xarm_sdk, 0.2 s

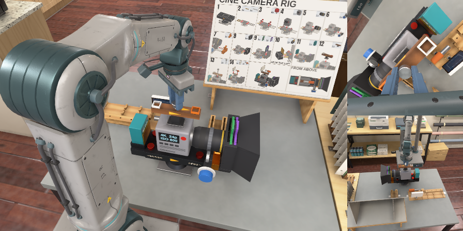R 423 -65 298, 0 0 -100, 69 72 0, 23. Base. Camera -112 -196 795, 68 18 -71, 23 -97 -2
arm.set_servo_cartesian([423.3, -64.9, 298.1, 179.9, 0.2, 136.1])
arm.set_gripper_position(181)
base.move(0.0, 0.0, 0.0)

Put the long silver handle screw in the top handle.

arm.set_servo_cartesian([423.2, -64.9, 293.1, 179.4, 0.1, 135.6])
arm.set_gripper_position(0)
